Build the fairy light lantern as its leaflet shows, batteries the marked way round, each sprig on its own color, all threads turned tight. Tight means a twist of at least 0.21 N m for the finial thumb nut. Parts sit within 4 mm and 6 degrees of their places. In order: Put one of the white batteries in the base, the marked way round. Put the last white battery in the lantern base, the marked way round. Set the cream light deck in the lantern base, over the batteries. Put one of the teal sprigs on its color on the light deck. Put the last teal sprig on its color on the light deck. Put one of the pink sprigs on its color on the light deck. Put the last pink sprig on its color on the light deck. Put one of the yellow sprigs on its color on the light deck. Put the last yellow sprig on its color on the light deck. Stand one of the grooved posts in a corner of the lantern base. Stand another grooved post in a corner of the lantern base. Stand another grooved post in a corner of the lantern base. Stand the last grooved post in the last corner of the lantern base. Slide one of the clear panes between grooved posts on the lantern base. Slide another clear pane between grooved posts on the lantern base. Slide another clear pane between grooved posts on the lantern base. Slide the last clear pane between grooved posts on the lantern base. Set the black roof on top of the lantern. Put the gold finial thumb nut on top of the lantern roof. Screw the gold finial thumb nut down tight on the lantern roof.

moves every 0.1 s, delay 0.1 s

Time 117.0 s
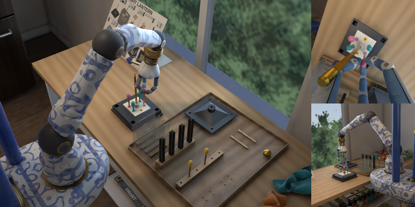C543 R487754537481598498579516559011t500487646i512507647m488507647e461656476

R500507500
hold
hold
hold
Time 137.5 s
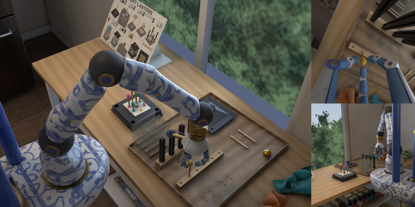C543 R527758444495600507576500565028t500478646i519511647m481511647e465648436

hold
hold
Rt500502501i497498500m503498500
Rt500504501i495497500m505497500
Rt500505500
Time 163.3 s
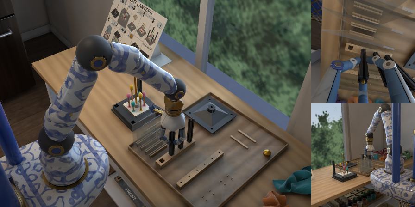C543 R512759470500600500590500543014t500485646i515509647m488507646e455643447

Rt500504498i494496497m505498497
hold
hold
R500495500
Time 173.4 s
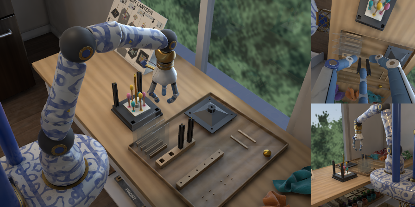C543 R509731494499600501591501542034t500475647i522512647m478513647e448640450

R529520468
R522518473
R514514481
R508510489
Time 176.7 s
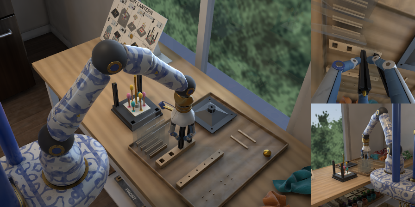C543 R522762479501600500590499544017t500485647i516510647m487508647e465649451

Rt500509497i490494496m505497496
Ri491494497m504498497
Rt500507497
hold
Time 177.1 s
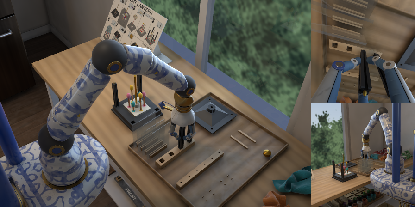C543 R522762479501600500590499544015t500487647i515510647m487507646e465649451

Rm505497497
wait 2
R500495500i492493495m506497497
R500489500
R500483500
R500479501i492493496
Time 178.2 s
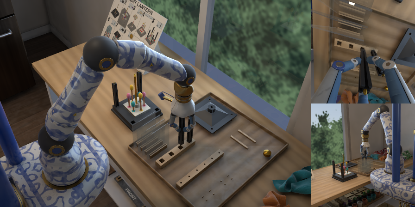C543 R521750481501600500590499544014t500487647i515509647m488507646e458645450

R479487542
R475495545500502500500
R470501544500502500500
R466504542500502501500
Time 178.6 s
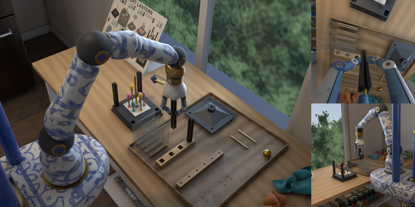C543 R512744499501600500591499542014t500487647i516509647m488507646e454643456

R460505535500502501500
R454506526500502501500
R450504515501502500500
R449503507501502500500
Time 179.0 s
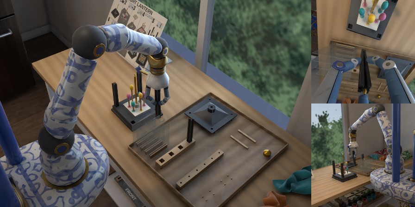C543 R497746512500600499592500540014t500487647i516509647m488507646e450643460

R454503501
R462504500500501501500
R475505499
R485506499
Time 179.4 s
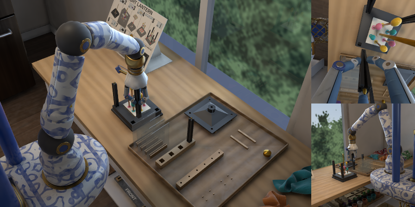C543 R476748514501600500593499537014t500487647i516509647m488507646e439639458

R494507500
R498508500
R500506500
R500503500
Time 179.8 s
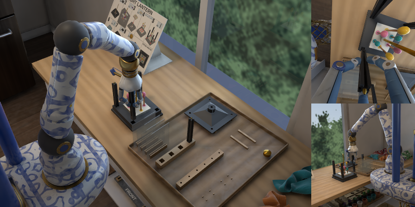C543 R474751514500600500593500537014t500487647i516509647m488507646e440639459

hold
Rt501508496i489493494m506497497
hold
hold
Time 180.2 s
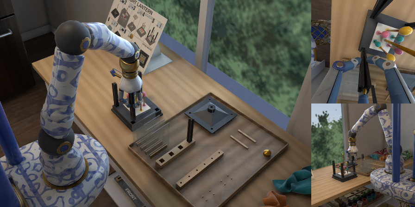C543 R474752514500600500593500537014t500487647i515509647m488507646e440639460

R500502499501500501500
R500506499
R500508498501501501500
R500509499501501501500
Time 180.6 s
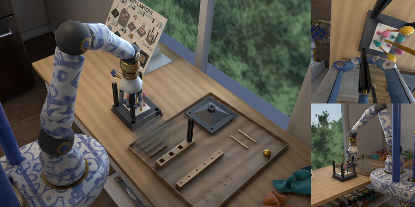C543 R474754514499600501593501537014t500487647i515510647m488507646e441640460

R500508499e507502499
R500506499
R500503500
R500501500
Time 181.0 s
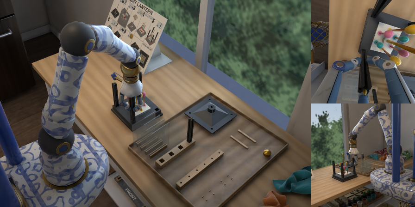C543 R474757513498600502593501536014t500487647i515510647m488507646e443640460

R500500500
hold
R500500500
R500503500
R500507500
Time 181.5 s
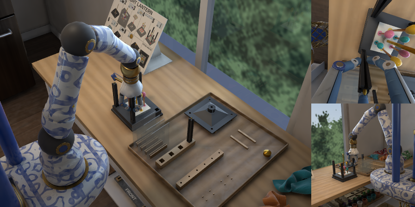C543 R474757513498600502593501536014t500487647i515510647m488507646e444640460

R500509500
R500508500t501507496m506498497
R500505500
hold
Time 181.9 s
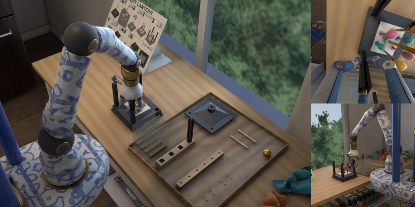C543 R474761513498600502593501536014t500487647i515510647m488508646e446642462

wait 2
Rt500504499i495496498m503499499
Rt500500501i499500500m501500500
Rt500499500i501500500m499500500
Rt500498500i501501500m498501500
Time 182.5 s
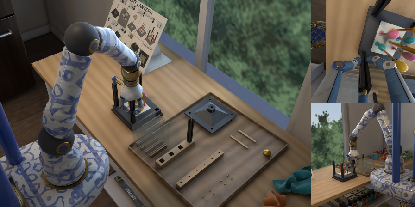C543 R474761513498600502593501536015t500486647i515510647m487508646e446642462

Rt500498499i502501500m498501500
Rt500497499i502501499m497502499
Rt500491499i506503499m493504500
Rt500492500i504502499m494503500
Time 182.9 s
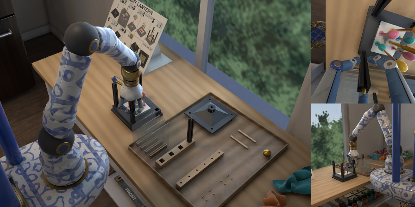C543 R474761513498600502593501536023t500482646i518512647m484510646e446642462

Ri502500500
hold
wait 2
R500495500
R500489500
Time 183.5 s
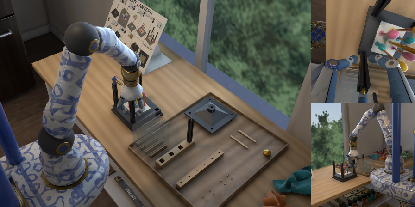C543 R474761513498600502593501536032t500476647i521512647m480512646e446642462

R500478500
R500469500t500499500i501501500m499501500
R501466500500502500500
R505467501500504500500
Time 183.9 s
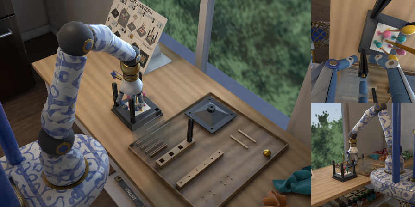C543 R474752514499600502593501536032t500476647i521512647m479512646e441639458

R517466503500509500500
R528467504499514501500
R538474499499517501500
R543481492499519500500
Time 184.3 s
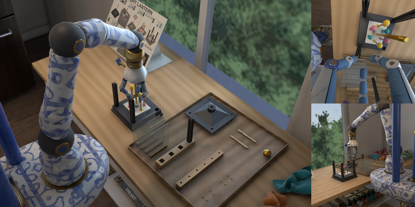C543 R482737514498600502598501522034t500475647i521513647m479513646e439638455

R543488485499519500500
R541494482499519500500
R540499480499519499500
R539502478499520499500
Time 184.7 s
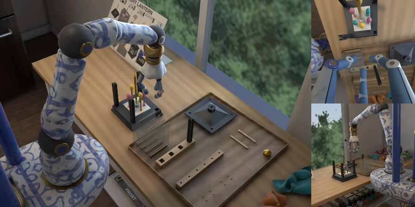C543 R497732509498600502600502497034t500475647i521513647m479513646e444639456

R538504476499519499500
R538507475499519499500
R539510474499519499500
R539512474500519499500
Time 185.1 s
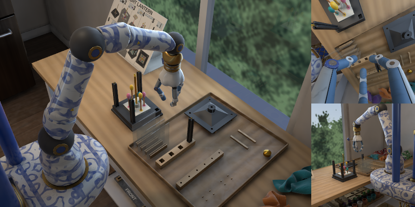C543 R513734499499600501595501469034t500475647i521513647m479513646e451642456

R535513476500516499500
R529513481500512500500
R520510488500508499500
R512508493499505499500
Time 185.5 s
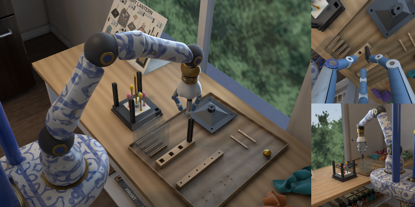C543 R528739489499600501586501448034t500475647i521513647m479513646e460647456

R505504496
hold
hold
hold
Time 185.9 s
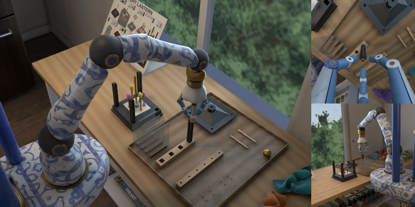C543 R531741487500600500583500444034t500475647i521513647m479513646e462648457

R500504500
R500509500
R500515499500501500500
R500520499500501499500
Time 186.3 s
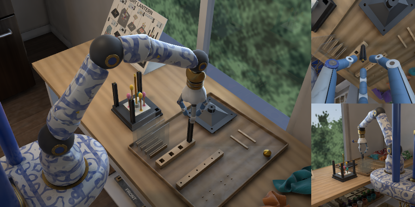C543 R531743487500600500583500444034t500475647i521513647m479513646e463649457

R501525500
R500528500
R500528500
R500527500
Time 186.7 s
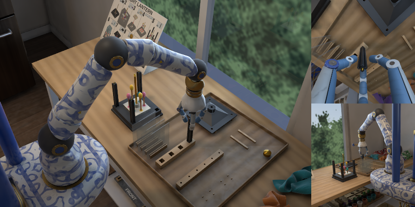C543 R531753487501600499583499444034t500475647i521513647m479513646e466651458

R500520500e509506499
R500513500
R500505499
hold
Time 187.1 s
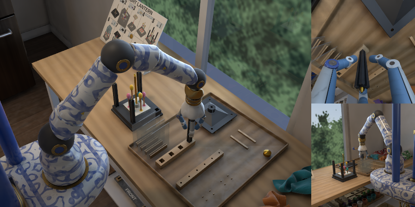C543 R532762486501600500583499444034t500475647i521513647m479513646e470654459

hold
R500500500500501500500t500503500i497498500m502499500
Rt500505500i495497500m504498500
Rt500505500
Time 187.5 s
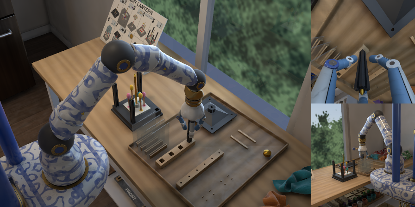C543 R531762486501600500582499443033t500476647i521513647m479513646e470654459

Rt500505500i495497500m504498500
Rt500505500i495497500m504497500
Rt500505500i495497500
Rt500505500i495497500m504497500
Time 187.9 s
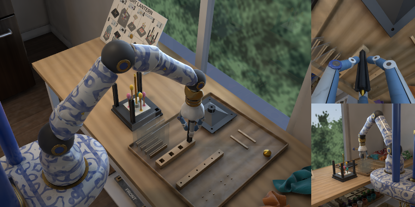C543 R531763486501600500582499443021t500482647i515509647m483510646e470654459

Rt500501500i495497500m504498500
Rt500503498i496497497m504498498
Rt500506496i492495494m508496495
Rt500508496i492495494m508495495
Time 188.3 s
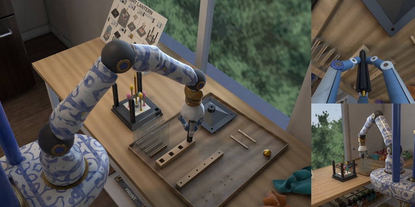C543 R531762486501600500582499443016t500484647i513507648m485509647e470654459

Rt500507497
Ri492496496
hold
hold
R500494500
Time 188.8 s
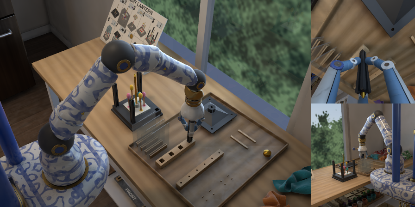C543 R531763486501600500582499443015t500485646i512507646m485508646e470654459

R500489500
R500484500
R500482500
R499484503
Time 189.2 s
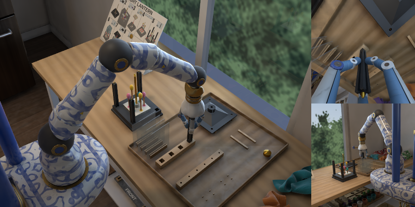C543 R532757486501600500582499443015t500485646i512507646m485508646e467652458

R496488508
R491488517
R485487526
R477489536500501500500
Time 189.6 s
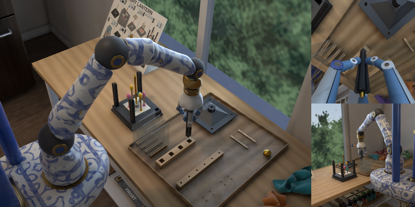C543 R529752491501600500582499443015t500485646i512507646m485508646e465651459

R471493543500502501500
R466497545500502501500
R464500544500502501500
R464501543501502500500i493497497
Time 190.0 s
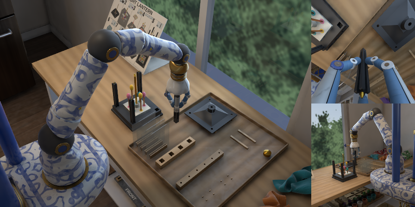C543 R515750512500600499580499441015t500485646i512507646m485508646e459650467

R465499543501502500500
R469497540500502501500
R475497535500502501500
R483499525
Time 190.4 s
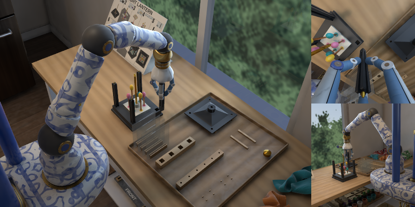C543 R503750527500600499579500439015t500485646i512507646m485508646e455650473

R490501515
R496504506
R499507502
R500506500
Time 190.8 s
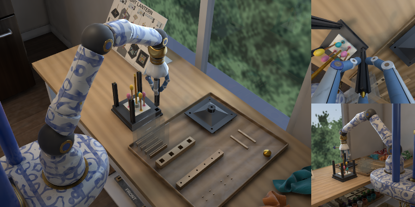C543 R500751533500600500578500438015t500485646i512507646m485508646e454651477

R500503500
hold
hold
hold
R500503499
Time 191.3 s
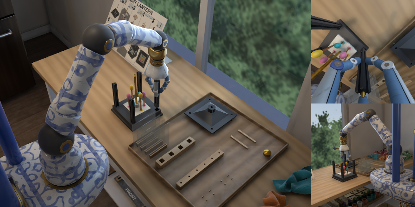C543 R500752533500600500579500438015t500485646i512507646m485508646e454652477

R500506499499499499500
R500508499
R499509499499500499500
R499509499
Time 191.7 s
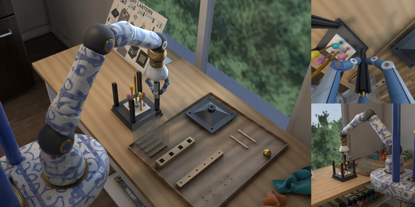C543 R500755533501600499579499439015t500485646i512508646m485508646e454653478

R500507500
R500503500
R500501500
hold
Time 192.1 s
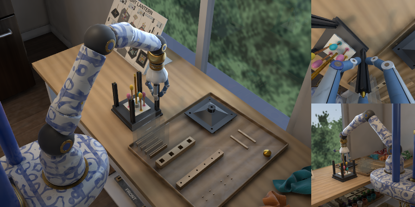C543 R500757533501600499579498438015t500485646i512508646m485508646e455653479

hold
R500503500
R500507500
R500509500
R500508500
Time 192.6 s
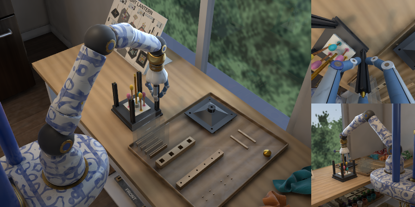C543 R500759533501600499579498438015t500485646i512508646m485508646e455654480

R500505499
hold
hold
hold
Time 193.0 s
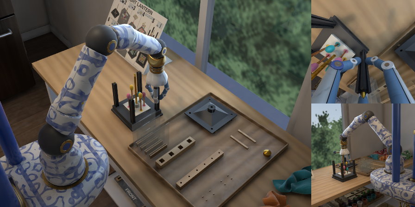C543 R500761532501600499579498438015t500485646i512508646m485508646e456655480

Rt500503499i496498499m504497498
R500500500t500499500i499500500m501500500
Ri501500500m499500500
Rt500498500i501501500m499501500
Rt500498500i502501500m498501500
Rt500497500i503502500m498502500
Rt500494500i507504500m494503500
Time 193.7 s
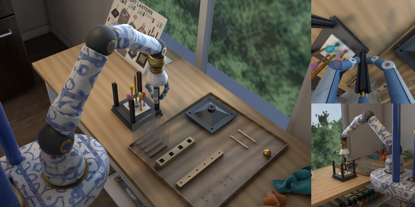C543 R500761533501600499579498438020t500482647i514508647m483510646e456655480

Rm496502500
Rt500496500
hold
hold
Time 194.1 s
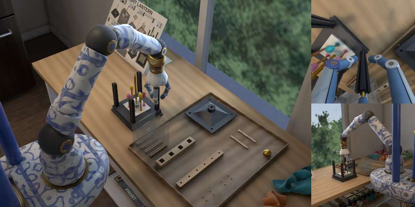C543 R500761533501600499579498438032t500476647i521512647m479512646e456655480

hold
R500495500
R500489500
R500478500
R500469500500499500500t500503500i497498500m502499500
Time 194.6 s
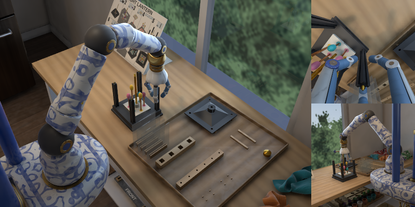C543 R500758532501600499579498439032t500476647i521512647m479512646e455654480

R500458497500496500500t500502500i497498499e494488485
R499454492499492501500t500505498i493496497m506497498
R500457481499487501500t500502500i498499500m503499500
R499466471500484501500t500503499i497498499m503498499
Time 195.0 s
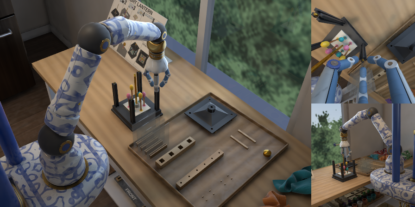C543 R499739529501600499585498448022t500480646i516509645m483510646e451647471

R498479462500482501500t500500501i501500501m500500501
R499491457500481501500t500501499i498499499m502499499
R499502455500481501500t500504498i494496497m506497497
R499508456500481500500t500500501i501501501m499500501
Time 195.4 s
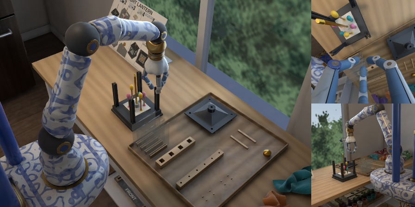C543 R499734514501600500595499469021t500481646i515509646m484509646e446642462

R500512457499481500500
R501514458499482500500
R502516457500482501500
R502517456500482501500
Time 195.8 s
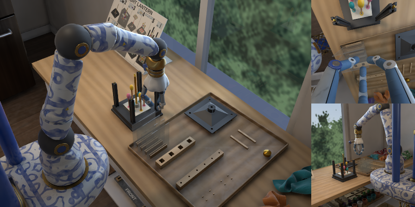C543 R498740494500600500600500499022t500481647i516510647m483509647e441638452

R502516460500485500500
R502514467499488500500
R501510477499492500500
R501507487499495500500
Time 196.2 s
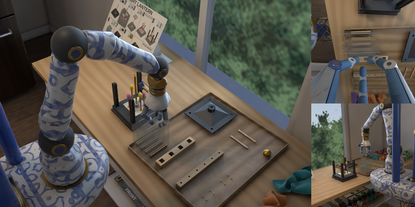C543 R499745481500600500599500516023t500481647i516510647m483509647e440637449

R500503494
R500501498
R500500499500500500500
hold
